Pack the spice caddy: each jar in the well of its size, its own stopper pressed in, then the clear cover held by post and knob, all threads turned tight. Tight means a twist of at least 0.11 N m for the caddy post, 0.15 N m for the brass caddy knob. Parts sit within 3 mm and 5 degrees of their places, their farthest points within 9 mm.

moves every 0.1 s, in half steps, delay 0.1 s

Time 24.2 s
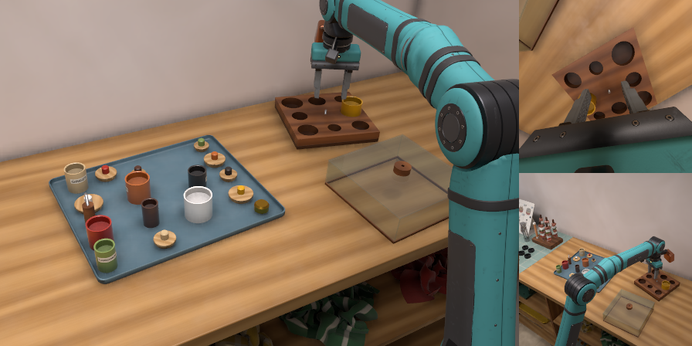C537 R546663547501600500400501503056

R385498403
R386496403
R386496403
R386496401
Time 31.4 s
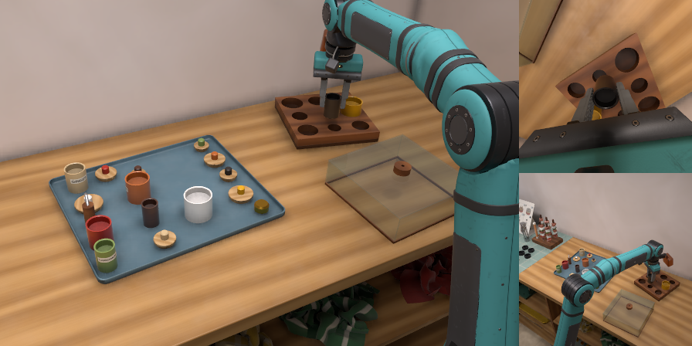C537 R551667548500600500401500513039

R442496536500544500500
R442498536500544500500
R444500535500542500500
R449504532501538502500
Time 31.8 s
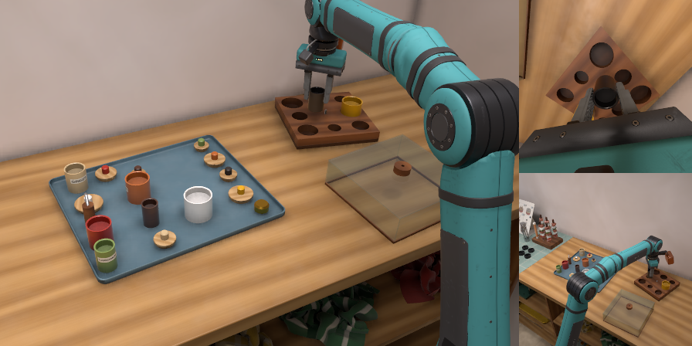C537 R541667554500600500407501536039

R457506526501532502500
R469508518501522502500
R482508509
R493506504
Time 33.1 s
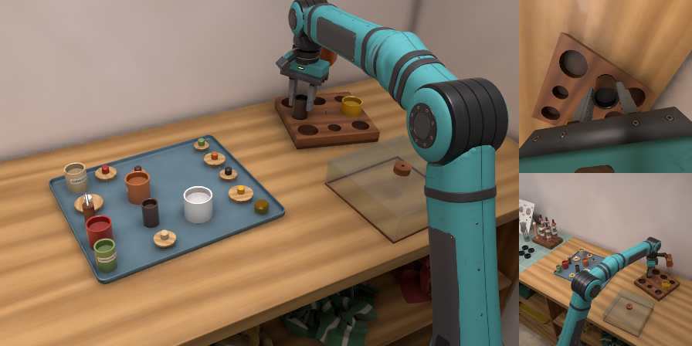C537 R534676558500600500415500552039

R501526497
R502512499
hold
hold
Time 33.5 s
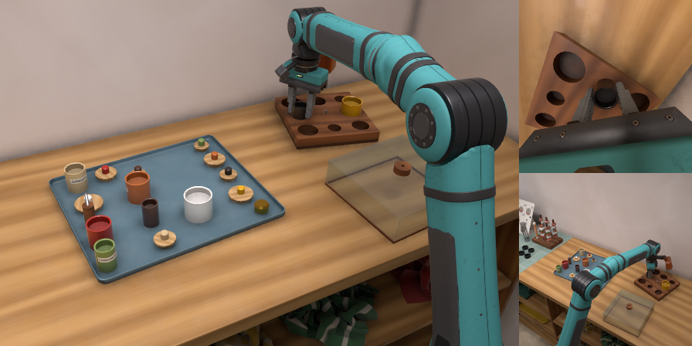C537 R534680558500600500415500552039

hold
hold
R502498499500500500510
hold
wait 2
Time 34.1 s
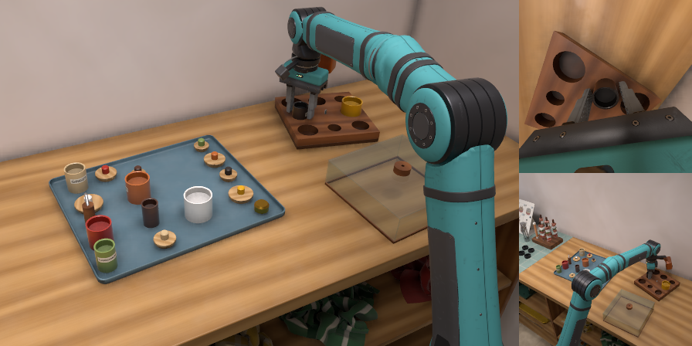C537 R534680558500600500415500552049

R501484497
R501458497
R493428490
R480400479500496500500
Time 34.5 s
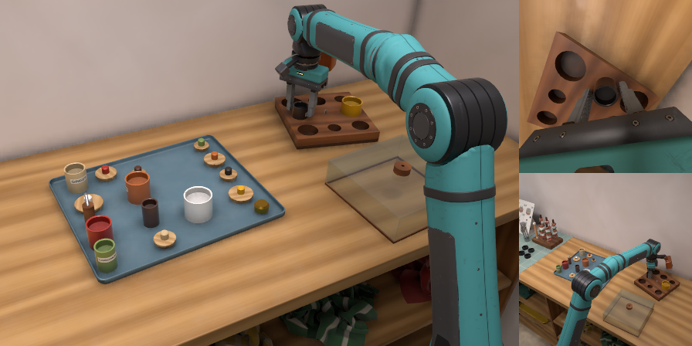C537 R534677558500600500415500552049

R454400458500492500518
R427422434500484500500
R403454414500480500500
R391476403500476500500
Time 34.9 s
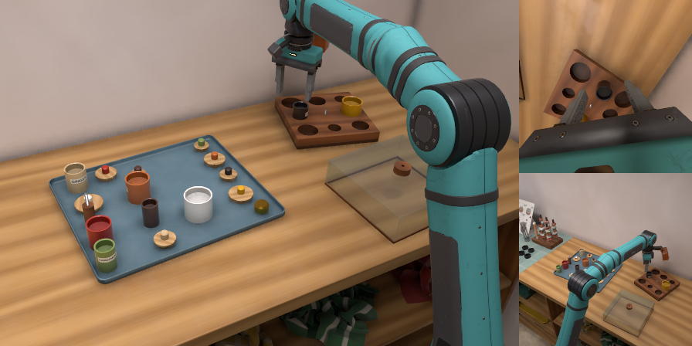C537 R526663552500600500412500548067

R386490398500474500500
R386496398500474500500
R386496396500474500500
R386498396500474500500
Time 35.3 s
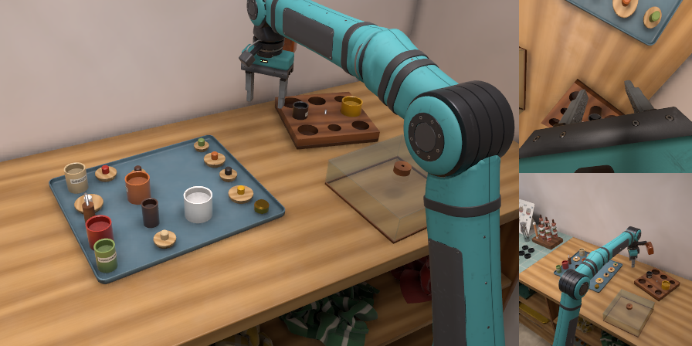C537 R508662536501600500406500535067

R386496396499474503500
R386496396499476503500
R386496398499476503500
R386498398498476501500
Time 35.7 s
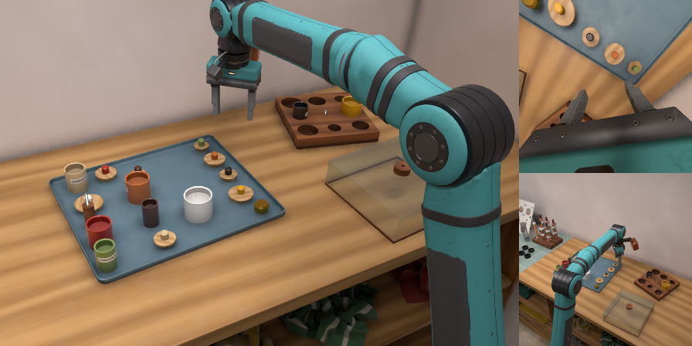C537 R489661519500600500402500522067

R386498398500474500500
R386498398500474500500
R386496396501474502500
R386496396499474503500
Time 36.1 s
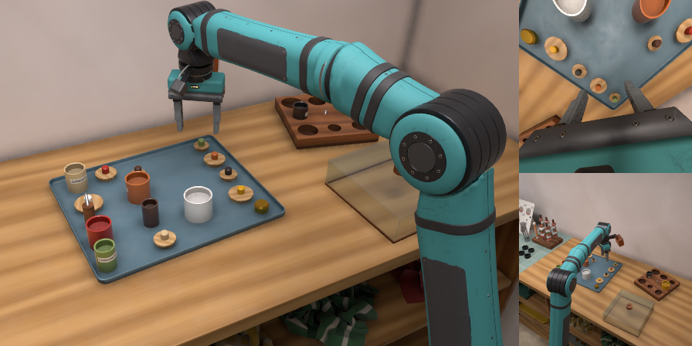C537 R471662503501600501400501507067

R386502398498476501500
R387510400498476501500
R399526410498480501500
R421540428498484501500
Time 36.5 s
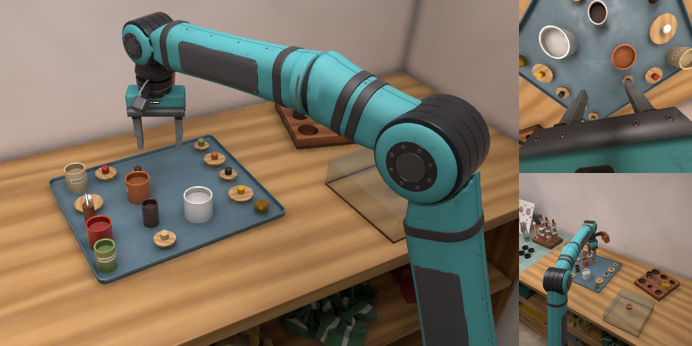C537 R452663487501600500400501494067

R449544452
R473536473
R489524487
R497510495501500502500
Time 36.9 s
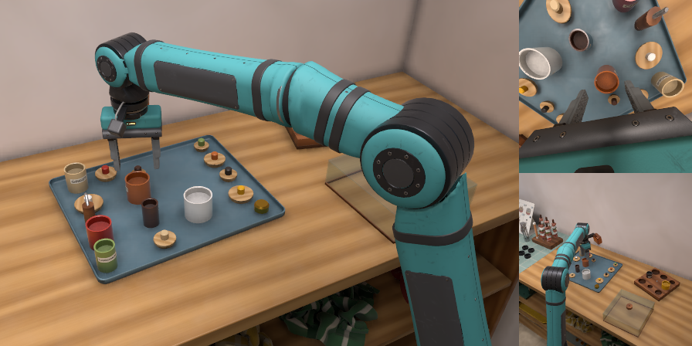C537 R443669479501600500401501488067

hold
hold
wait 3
R504496500
hold
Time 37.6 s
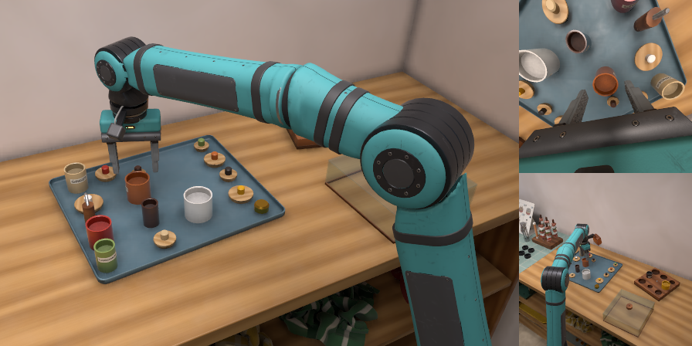C537 R443671479500600500401500488067

hold
hold
hold
R501526497
R501552497
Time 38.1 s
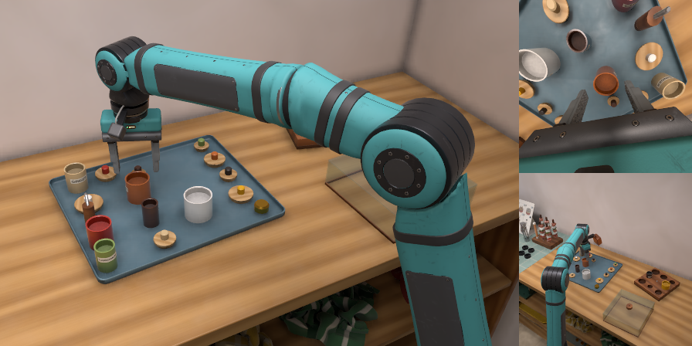C537 R443671479500600500401500488067

R501566497
R501560497
R501538497
hold
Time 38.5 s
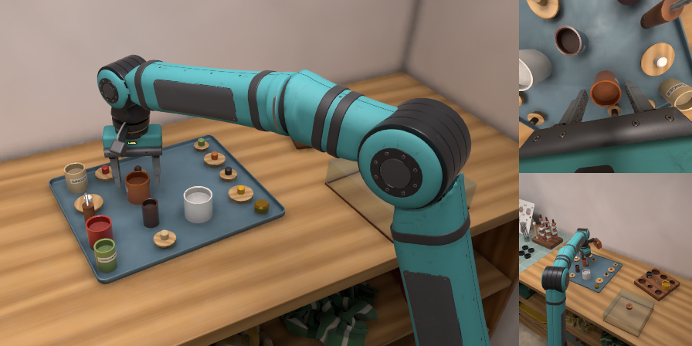C537 R443680479500600500401500488067

R502504499
R504498498500500500460
R504496498500500500460
R502496499500500500460
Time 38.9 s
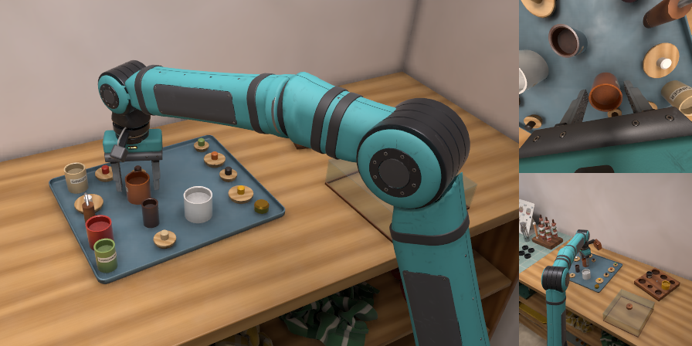C537 R443682479500600500401500488053

R502496499500500500490
R502492499500500500490
R504474498500500500490
R507448501
R524418513
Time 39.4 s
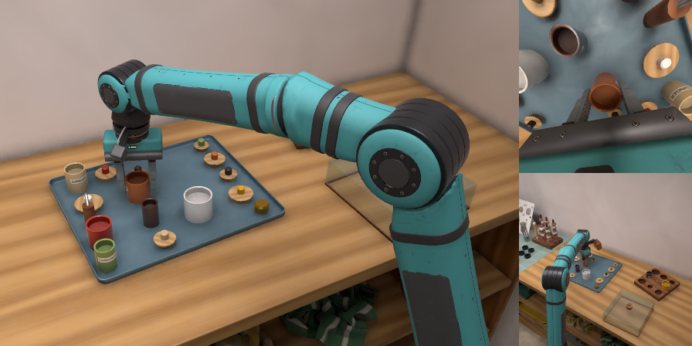C537 R443681479500600500401500488050

R545398527
R572402545
R594418558
R611444570
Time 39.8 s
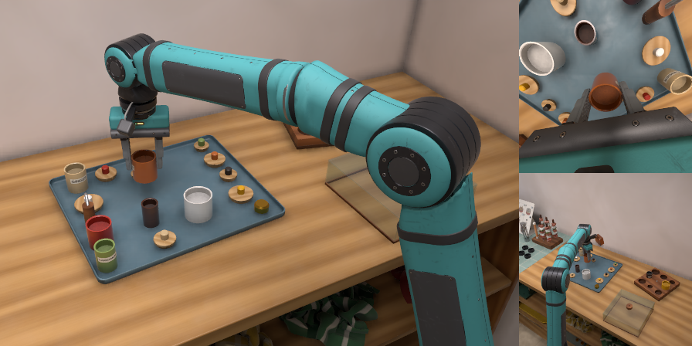C537 R450666484500600500401500488050

R620466574
R623480577
R626490578
R624494579
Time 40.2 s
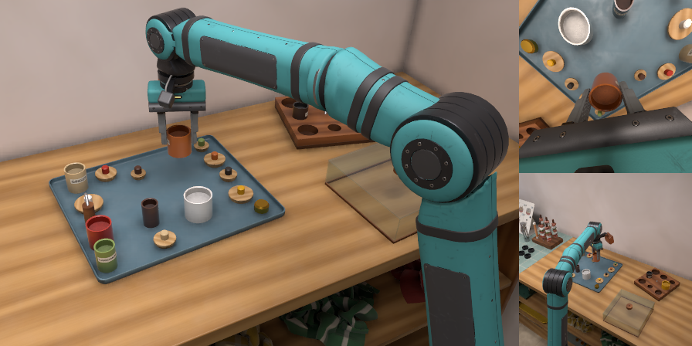C537 R469661496500600500401500488050

R624496579
R624496579
R626496578
R626498578
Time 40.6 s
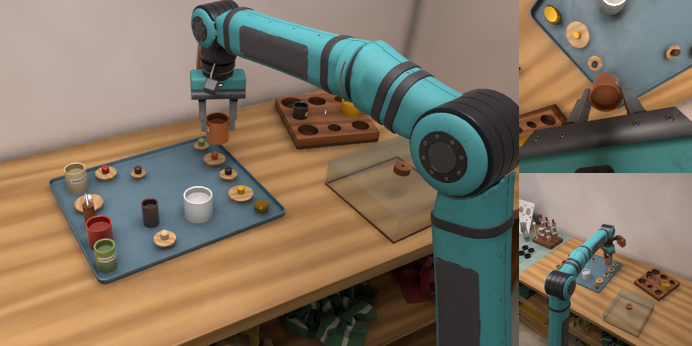C537 R486661507500600500401500488050

R626498578
R624498579
R624496579
R624496579
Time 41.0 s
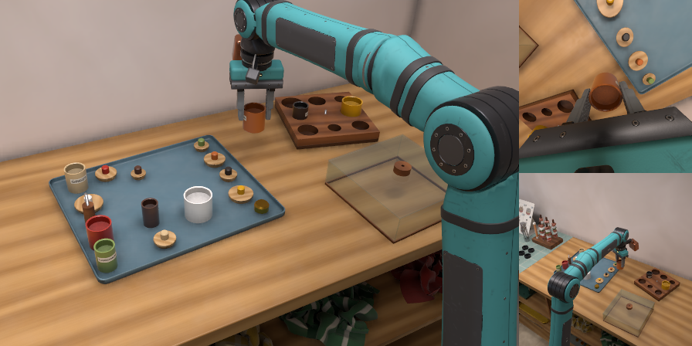C537 R506661520500600500401500488050

R623498575
R613500569
R600502562
R580504549
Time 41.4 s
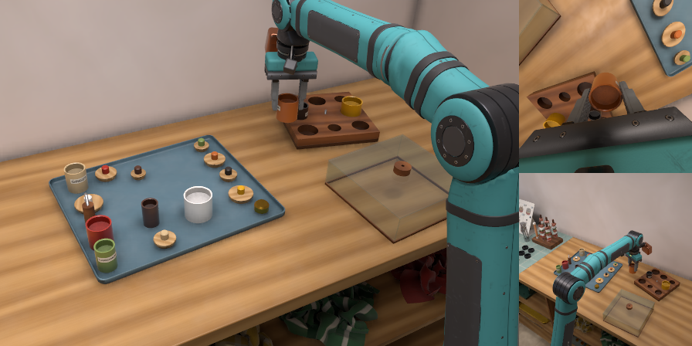C537 R527661534500600499401500488050

R564508539
R542510526
R528510515
hold
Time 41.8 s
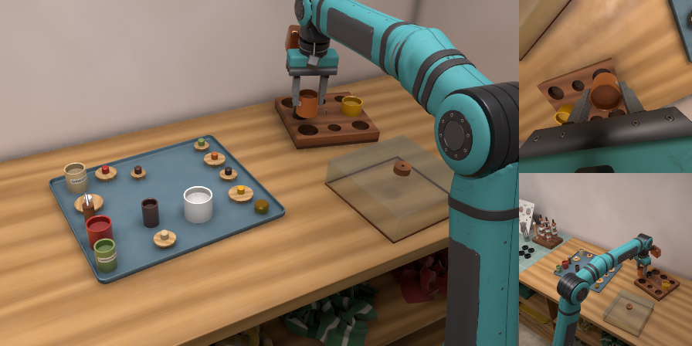C537 R536662540500600500401500488050

R505502502
hold
R502498499
hold
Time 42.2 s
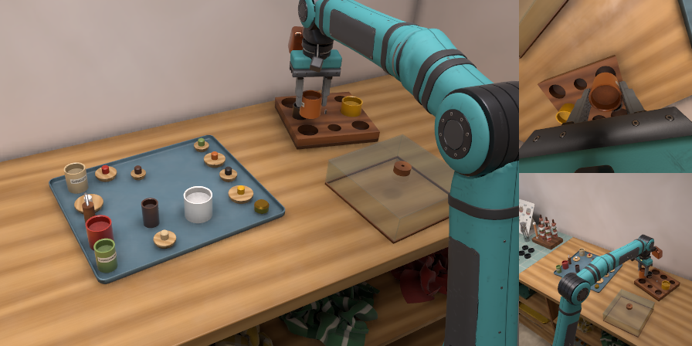C537 R538664541500600500401500488050

hold
R503524496
R503552496
R503570496
R501570497
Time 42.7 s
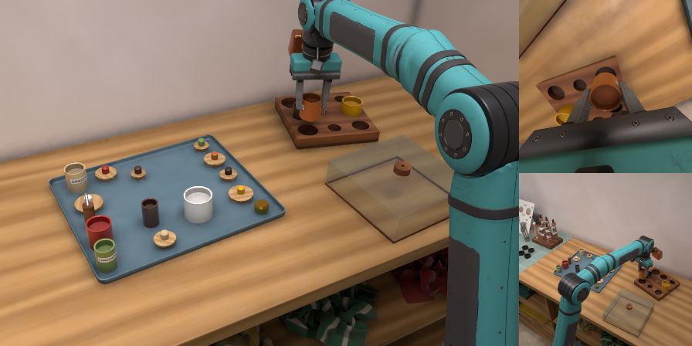C537 R538667541500600500401500488050

R501560497
R501550497
R501532497
hold
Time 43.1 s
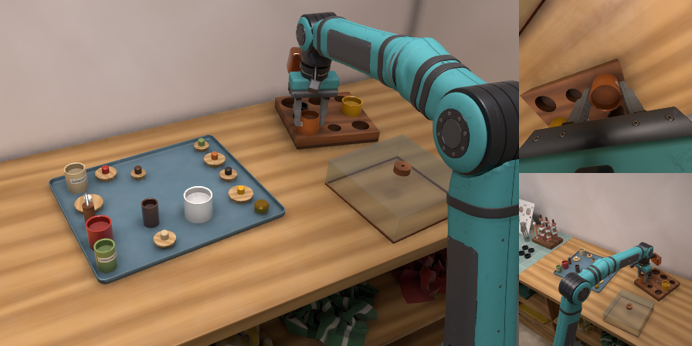C537 R538678541500600500401500488050

hold
hold
R502498499500500500510
hold
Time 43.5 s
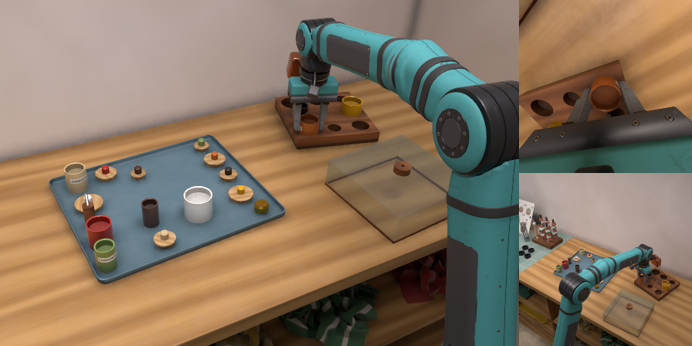C537 R538680541500600500401500488050

R502498499
hold
R501494497
R501474497
R501448497
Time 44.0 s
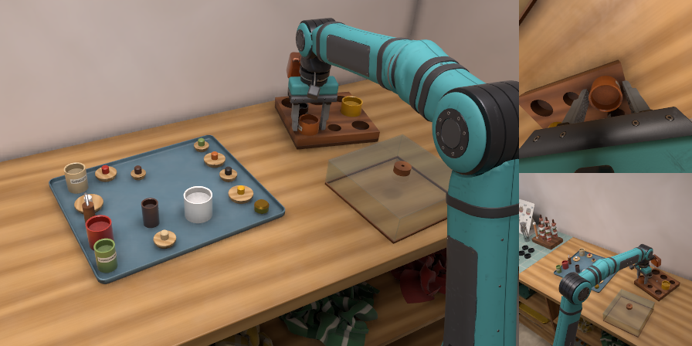C537 R538680541500600500401500488060

R502422499
R497410495
R479418477
R454436453500500500489
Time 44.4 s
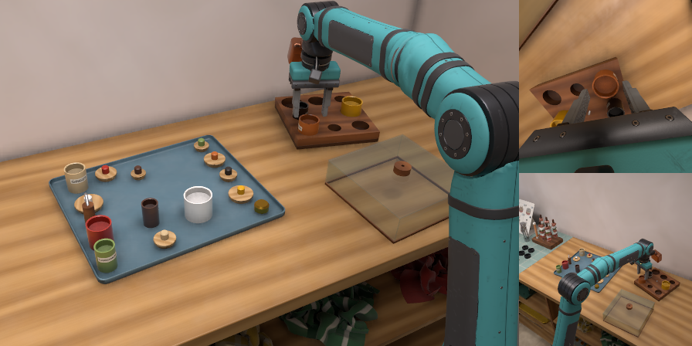C537 R537667540500600500401500488060

R428458428
R409474411
R401484400
R397490397
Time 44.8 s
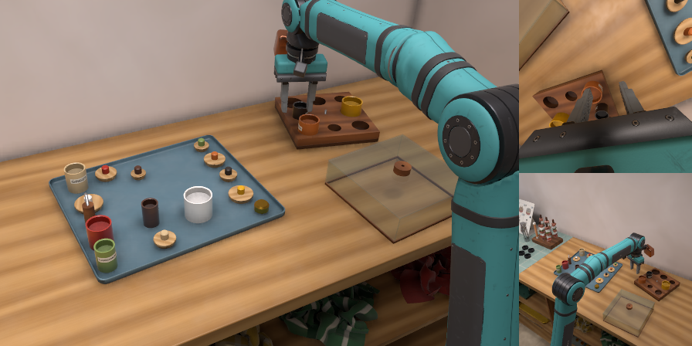C537 R524662528501600500401501488049

R396494395
R394496396
R394498396
R394498396
